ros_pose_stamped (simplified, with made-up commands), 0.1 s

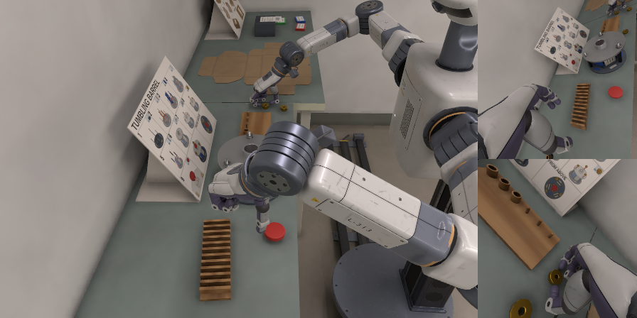R 512 -392 8, 0 -1 -100, 97 26 -1, 20, tips 16 22 106, 17 71 108, 7 44 74, -10 40 66, -21 39 59. L 511 418 285, -1 0 -100, -71 70 1, 63, tips 15 -8 124, 23 -86 126, 6 -85 126, -10 -41 66, -22 -39 59. Base. Camera 455 856 771, 11 -77 -63, -99 -10 -5
right_pose: {position: {x: 0.5121, y: -0.3925, z: 0.0082}, orientation: {x: -0.608, y: -0.794, z: 0.004, w: 0.000}}
right_gripper: {position: 0.0201}
right_thumb: {thumb_x: 0.0163, thumb_y: 0.0221, thumb_z: 0.1065}
right_index: {index_x: 0.0167, index_y: 0.0708, index_z: 0.1080}
right_middle: {middle_x: 0.0066, middle_y: 0.0436, middle_z: 0.0742}
right_ring: {ring_x: -0.0097, ring_y: 0.0402, ring_z: 0.0657}
right_little: {little_x: -0.0212, little_y: 0.0393, little_z: 0.0594}
left_pose: {position: {x: 0.5108, y: 0.4178, z: 0.2848}, orientation: {x: 0.385, y: -0.923, z: -0.002, w: 0.003}}
left_gripper: {position: 0.0631}
left_thumb: {thumb_x: 0.0151, thumb_y: -0.0077, thumb_z: 0.1245}
left_index: {index_x: 0.0233, index_y: -0.0861, index_z: 0.1255}
left_middle: {middle_x: 0.0062, middle_y: -0.0855, middle_z: 0.1258}
left_ring: {ring_x: -0.0099, ring_y: -0.0407, ring_z: 0.0656}
left_little: {little_x: -0.0216, little_y: -0.0390, little_z: 0.0591}
base: {forward: 0.0000, left: 0.0000, turn_left: 0.000}

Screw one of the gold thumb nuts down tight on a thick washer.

right_pose: {position: {x: 0.5121, y: -0.3925, z: 0.0012}, orientation: {x: -0.608, y: -0.794, z: 0.003, w: 0.000}}
right_gripper: {position: 0.0159}
right_thumb: {thumb_x: 0.0173, thumb_y: 0.0251, thumb_z: 0.1065}
right_index: {index_x: 0.0177, index_y: 0.0658, index_z: 0.1080}
right_middle: {middle_x: 0.0066, middle_y: 0.0436, middle_z: 0.0743}
right_ring: {ring_x: -0.0098, ring_y: 0.0403, ring_z: 0.0658}
right_little: {little_x: -0.0210, little_y: 0.0393, little_z: 0.0595}
left_pose: {position: {x: 0.5108, y: 0.4179, z: 0.2848}, orientation: {x: 0.385, y: -0.923, z: -0.001, w: 0.003}}
left_gripper: {position: 0.0632}
left_thumb: {thumb_x: 0.0152, thumb_y: -0.0071, thumb_z: 0.1244}
left_index: {index_x: 0.0233, index_y: -0.0864, index_z: 0.1256}
left_middle: {middle_x: 0.0062, middle_y: -0.0856, middle_z: 0.1259}
left_ring: {ring_x: -0.0100, ring_y: -0.0408, ring_z: 0.0655}
left_little: {little_x: -0.0214, little_y: -0.0390, little_z: 0.0591}
base: {forward: 0.0000, left: 0.0001, turn_left: 0.000}
